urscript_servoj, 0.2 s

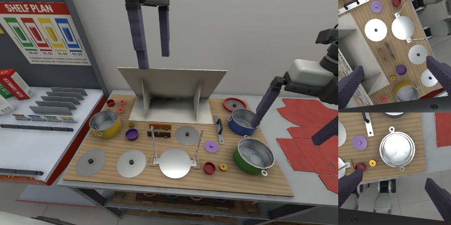R joints 131 45 -120 106 -62 85 -118, 425 -222 251, -1 0 -100, -17 -99 0, 128. L joints 126 13 -119 49 -42 105 -67, 520 139 364, -17 -9 -98, -97 16 16, 128. Torso joints 359. Base. Head 13 45. Camera 149 18 531, 69 15 -71, 22 -98 0
servoj([2.2929, 0.7849, -2.0866, 1.8519, -1.0842, 1.4831, -2.0575]) # right
rq_move(0) # right
servoj([2.2002, 0.2347, -2.0740, 0.8620, -0.7294, 1.8411, -1.1612]) # left
rq_move(0) # left
set_torso([0.359])
set_base([0.000, 0.000, 0.0000])
set_head([0.2197, 0.7850])

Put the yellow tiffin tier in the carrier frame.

servoj([2.2008, 0.7638, -2.1372, 1.7975, -1.1565, 1.3875, -2.0678]) # right
servoj([2.1806, 0.2462, -2.1068, 0.7904, -0.6786, 1.8251, -0.9461]) # left
set_base([0.000, 0.000, -0.0001])
